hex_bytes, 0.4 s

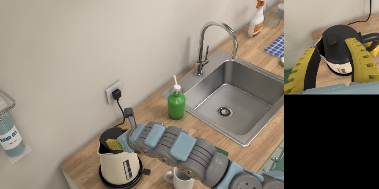R -126 786 608, -54 64 55, 71 0 70, 48. Camera 1976, -4 69 72, 100 5 0

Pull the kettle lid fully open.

8067FEA0B8117FE7F187B
